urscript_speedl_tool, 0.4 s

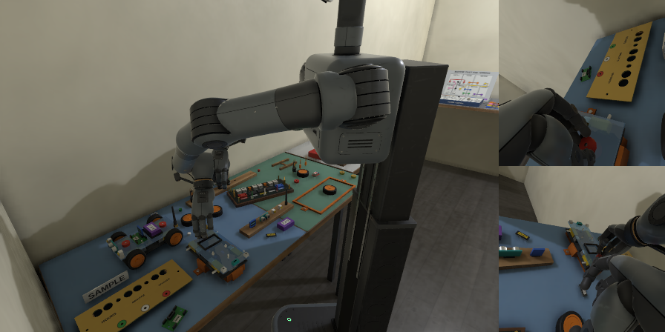R -117 511 930, 0 100 -1, -10 -1 -99, 31, tips 17 14 109, 27 79 110, 6 44 75, -13 40 67. L -174 556 707, -1 100 0, -10 -1 100, 16, tips 17 -31 123, 25 -63 125, 6 -62 125, -13 -40 67. Base. Camera 632, -1 42 91, 100 4 0

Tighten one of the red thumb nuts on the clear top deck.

speedl(in_tool([0.000, 0.000, 0.000, 0.00, 0.00, 0.00]), a=5) # right
rq_move(172) # right
set_thumb([0.000, 0.000, 0.000]) # right
set_index([0.000, 0.000, 0.000]) # right
set_middle([0.000, 0.000, 0.000]) # right
set_ring([0.000, 0.000, 0.000]) # right
speedl(in_tool([0.000, 0.000, -0.011, 0.00, 0.01, -0.29]), a=5) # left
rq_move(228) # left
set_thumb([-0.001, -0.002, 0.001]) # left
set_index([0.000, 0.003, -0.001]) # left
set_middle([0.000, 0.000, 0.000]) # left
set_ring([0.000, 0.000, 0.000]) # left
set_base([0.000, 0.000, 0.000])
